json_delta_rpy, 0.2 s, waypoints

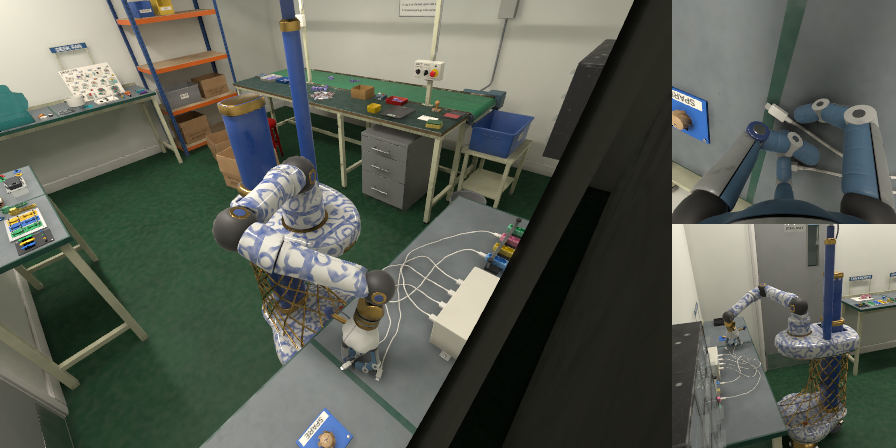R 460 -236 7, -9 -32 -94, 26 91 -33, 31, tips 0 29 102, 18 11 133, -18 10 133. Base. Camera 724 -497 759, -56 54 -63, 73 68 -7

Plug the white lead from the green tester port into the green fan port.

{"arm": {"position": {"x": 0.1, "y": 0.0, "z": -4.2}, "rotation": {"roll": 0.0, "pitch": -0.1, "yaw": 0.1}, "index": {"index_x": 0.3, "index_y": 0.1, "index_z": 0.1}, "middle": {"middle_x": 0.2, "middle_y": 0.4, "middle_z": 0.4}}}
